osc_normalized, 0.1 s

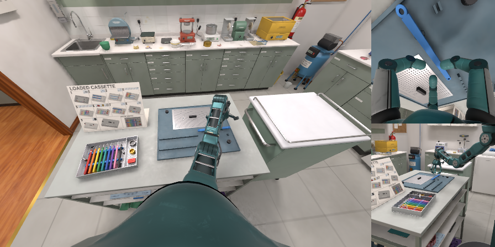R 615 -172 54, -2 14 -99, -63 77 12, 33, tips 0 -25 136, 21 12 136, -22 13 136. Base. Camera 106 3 694, 63 2 -78, 3 -100 0

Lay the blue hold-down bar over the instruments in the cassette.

[0.000, 0.003, -0.043, 0.000, 0.000, 0.000, 0.54, 0.000, 0.000, 0.000, 0.000, 0.000, 0.000, 0.000, 0.000, 0.000, 0.000, 0.000, 0.000]
